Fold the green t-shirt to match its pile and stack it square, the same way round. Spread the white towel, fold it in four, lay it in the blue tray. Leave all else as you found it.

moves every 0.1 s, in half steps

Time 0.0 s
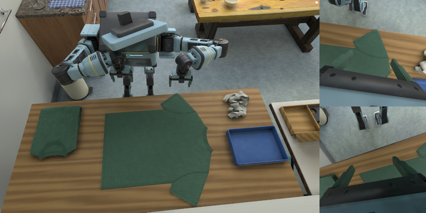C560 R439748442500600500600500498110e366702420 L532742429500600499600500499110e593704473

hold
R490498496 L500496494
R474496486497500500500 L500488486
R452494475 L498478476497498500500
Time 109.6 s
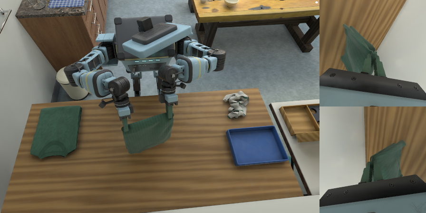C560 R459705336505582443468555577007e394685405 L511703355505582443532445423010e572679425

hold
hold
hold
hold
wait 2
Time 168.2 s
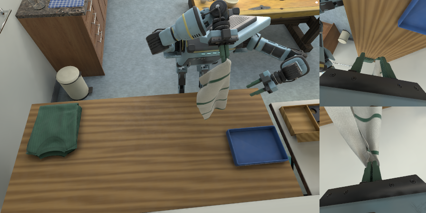C560 R566642383509543410599500510003e497661436 L627717402430571493511500401045e710712460

B500461499
B500461500
B501461500
B501461500
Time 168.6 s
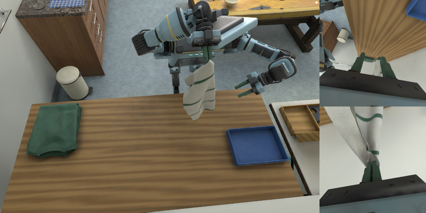C560 R546642381509543410599500510003e479661434 L607717400430571493510500401045e693712457

B501462499
B500462499
B500463500
B501463500
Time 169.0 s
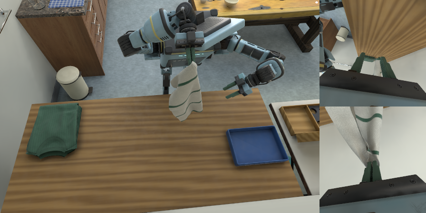C560 R531642379509543410599500510003e462661432 L592717398430571493510500401045e676712455

B501464499
B500466499
B500467500
B501469500
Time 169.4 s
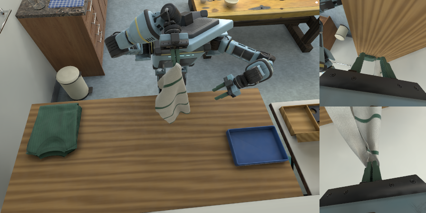C560 R514642377509543410600500510003e447661430 L575717396430571493510500401045e660712453

B501471500
B500472500
B500474500
B500476499
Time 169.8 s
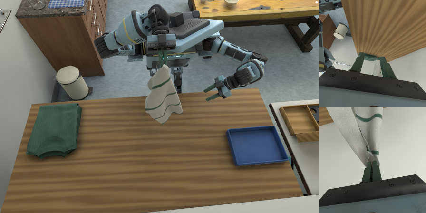C560 R502642375509543410600500510003e434661429 L563717394430571493510500401045e648712451

B500478499
B501480500
B501483500
B500486500
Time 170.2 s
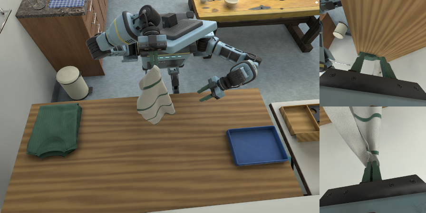C560 R493642374509543410600500510003e425661427 L554717393430571493510500400045e639712450

B500488500
B500490500
B500493500
B500496500
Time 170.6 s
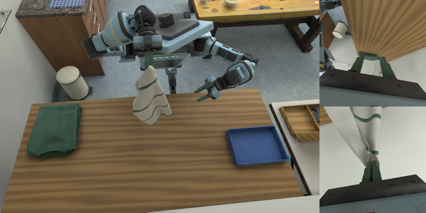C560 R489642374509543410600500510003e421661427 L550717393430571493510500400045e635712449

hold
hold
hold
hold
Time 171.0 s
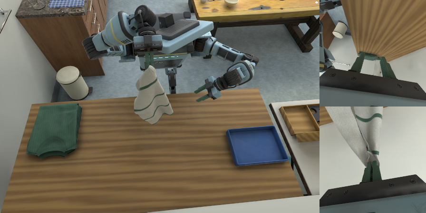C560 R490642374509543410600500510003e421661427 L551717393430571493510500400045e634712449

hold
hold
hold
hold
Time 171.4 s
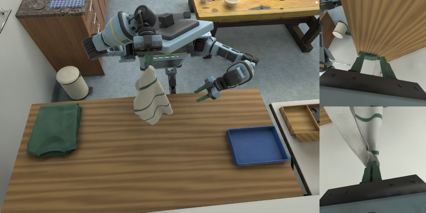C560 R490642374509543410600500510003e421661427 L551717393430571493510500400045e634712449

hold
hold
hold
hold
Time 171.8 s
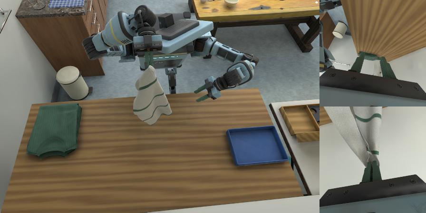C560 R490642374509543410600500510003e421661427 L551717393430571493510500400045e634712449

hold
hold
hold
hold
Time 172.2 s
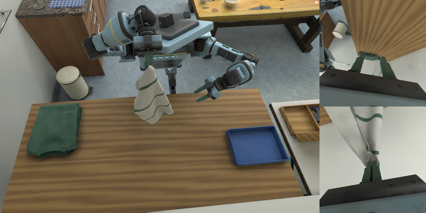C560 R490642374509543410600500510003e421661427 L551717393430571493510500400045e634712449

hold
hold
hold
hold
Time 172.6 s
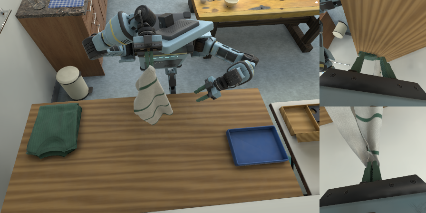C560 R490642374509543410600500510003e421661427 L551717393430571493510500400045e634712449

hold
hold
hold
hold
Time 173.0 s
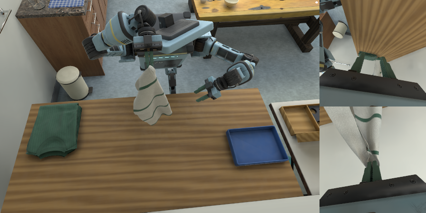C560 R490642374509543410600500510003e421661427 L551717393430571493510500400045e634712449

hold
hold
hold
hold
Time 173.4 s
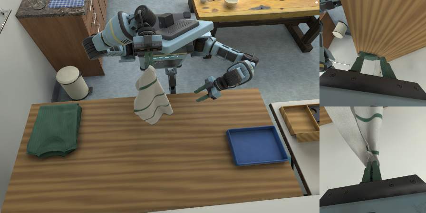C560 R490642374509543410600500510003e421661427 L551717393430571493510500400045e634712449

hold
hold
hold
hold
hold
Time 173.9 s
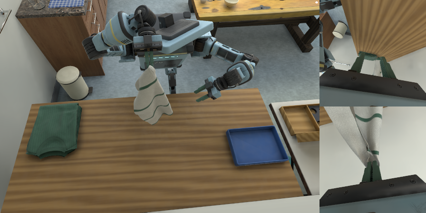C560 R490642374509543410600500510003e421661427 L551717393430571493510500400045e634712449

hold
hold
hold
R500490500
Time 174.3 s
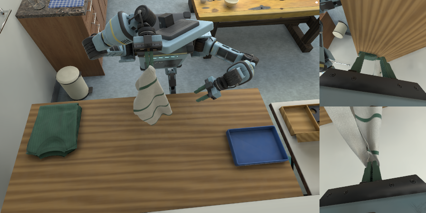C560 R490642374509543410600500510003e421661427 L551717393430571493510500400045e634712449

R500442500
R501400501
R503426503
R501484501
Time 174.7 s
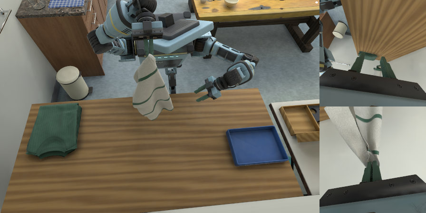C560 R490627374509543410600500510003e428654431 L551717393430571493510500400045e634712449

R497560497e467524485
R496616496e443548470
R497640497e443560464
R500642500e452562467
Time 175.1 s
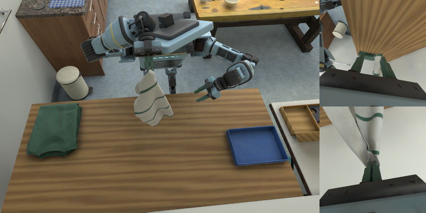C560 R489652374509542410600500510003e418663425 L550717393430571493510500400045e634712449

R501606501e469546478
R500546500
R500470500
R501400501
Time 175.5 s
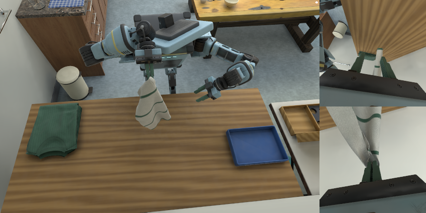C560 R489655373509542410600500510003e415668423 L550717392430571493510500400045e634712449

R501364504e544438532
R501356504e553434540
R501374501e556444538
R501432501
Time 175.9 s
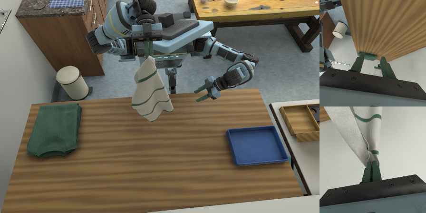C560 R490627374509543410600500510003e427655431 L551717393430571493510500400045e634712449

R500500500
R499572496
R496622496e444554465
R497642497e443560467
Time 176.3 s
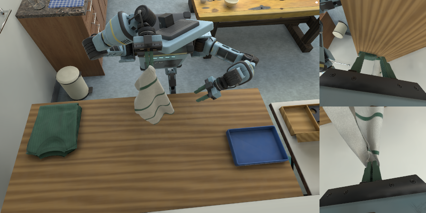C560 R489646374509542410600500510003e421661427 L551717392430571493510500400045e634712449

R499640499e454558469
R500594500
R500532500
R501456501
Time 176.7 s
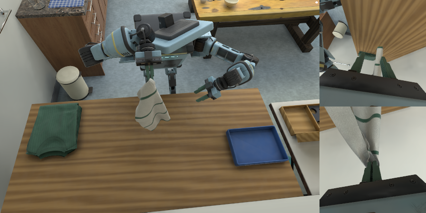C560 R489660373509542410600500510003e414669422 L551717392430571493510500400045e634712449

R503400503
R501416504
R501466501
hold
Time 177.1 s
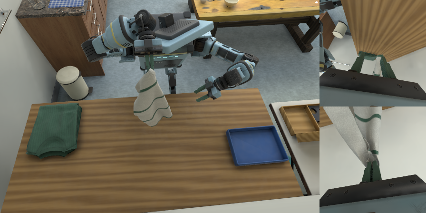C560 R490647374509543410600500510003e419663425 L551717393430571493510500400045e634712449

hold
hold
hold
hold
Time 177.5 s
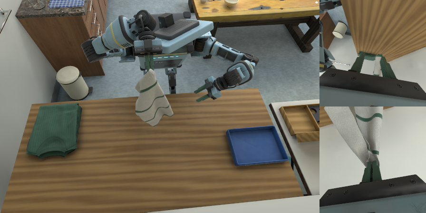C560 R490647374509543410600500510003e419663425 L551717393430571493510500400045e634712449

hold
hold
hold
hold
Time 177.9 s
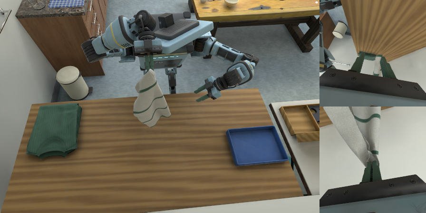C560 R490647374509543410600500510003e419663425 L551717393430571493510500400045e634712449

hold
hold
hold
hold
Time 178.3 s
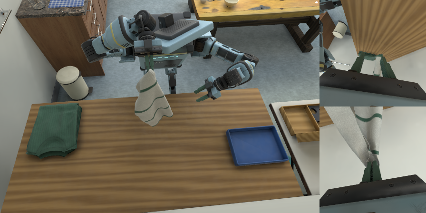C560 R490647374509543410600500510003e419663425 L551717393430571493510500400045e634712449

hold
hold
hold
hold
